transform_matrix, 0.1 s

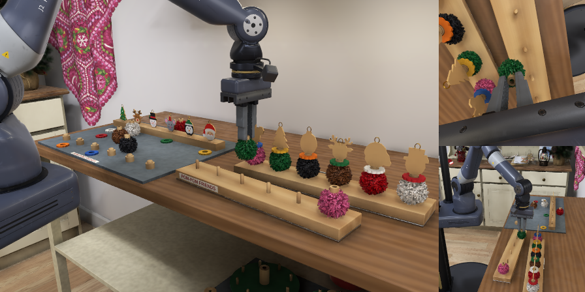R 377 -376 128, -1 1 -100, -94 34 1, 14. Base. Camera -386 -686 348, 86 42 -29, 43 -90 -3
matrix: -0.335 -0.942 -0.006 0.377 -0.942 0.335 0.014 -0.376 -0.011 0.011 -1.000 0.128; gripper: 0.014
base: 0.000 0.000 0.000

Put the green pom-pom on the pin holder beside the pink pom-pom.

matrix: -0.335 -0.942 0.001 0.350 -0.942 0.335 0.012 -0.421 -0.012 0.003 -1.000 0.132; gripper: 0.013
